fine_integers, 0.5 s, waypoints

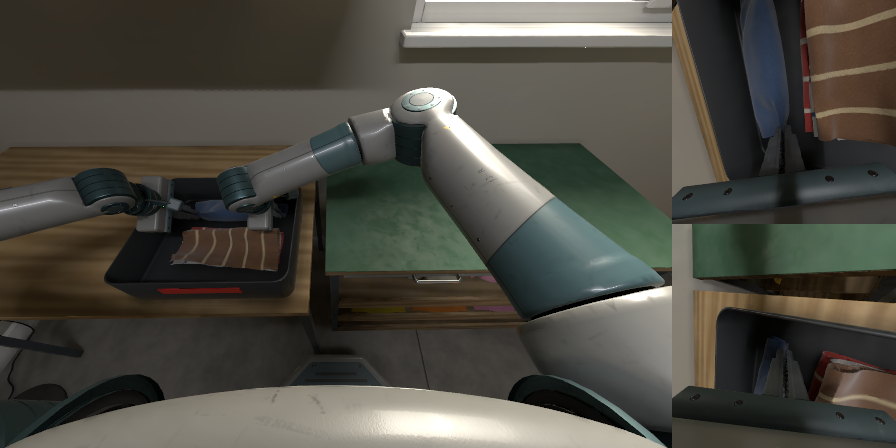R 569 183 35, 50 1 -86, -86 -1 -50, 4. L 564 432 35, 51 1 -86, -86 -2 -51, 4. Base. Head 0 52. Camera 130 4 552, 61 0 -79, 0 -100 0
56852,18313,3548,-19360,19078,-5150,378,56399,43170,3533,-19395,19029,-5231,378,0,0,0,9,9079

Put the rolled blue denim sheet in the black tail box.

56846,18205,3533,-19349,19068,-5165,0,56537,42998,3639,-19383,19018,-5250,6,-1,-8,-1,38,9071
